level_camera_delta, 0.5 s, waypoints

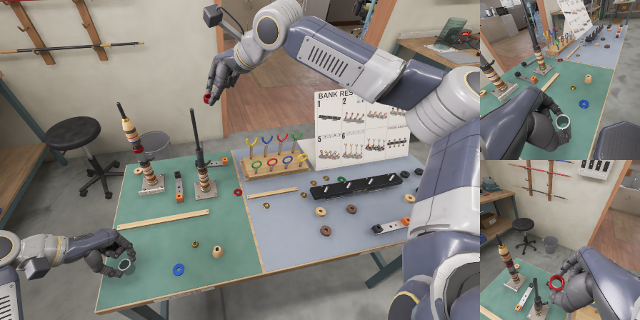R -74 277 504, -45 88 -13, -29 0 96, 15, tips 15 26 124, 15 67 125, 7 44 68, -10 41 60, -21 41 54. L -282 562 197, 41 89 -23, -48 0 -87, 13, tips 15 -26 125, 15 -64 126, 7 -44 70, -10 -40 62, -21 -40 55. Base. Head -12 45. Camera 651, 0 71 70, 100 0 0

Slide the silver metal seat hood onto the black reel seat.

R500500500500499500486t500506498i501495498m500500500r500500500l501500500 L529413577500479500487t501486497i502514496m500500495r500499496l500499497 B500500500
